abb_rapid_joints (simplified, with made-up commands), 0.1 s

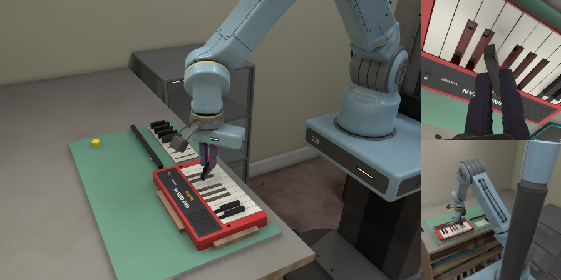R joints -18 39 -21 105 9 46 112, 567 31 89, 1 0 -100, -67 74 0, 8. Torso joints 524. Base. Camera 855 626 514, -39 -78 -49, -90 44 0
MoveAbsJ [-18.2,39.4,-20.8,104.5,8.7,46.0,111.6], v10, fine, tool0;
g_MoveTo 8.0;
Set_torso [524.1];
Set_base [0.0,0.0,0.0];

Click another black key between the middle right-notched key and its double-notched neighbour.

MoveAbsJ [-27.1,41.4,-28.2,103.5,14.9,48.7,134.1], v400, fine, tool0;
g_MoveTo 0.1;
Set_base [0.0,0.1,0.0];
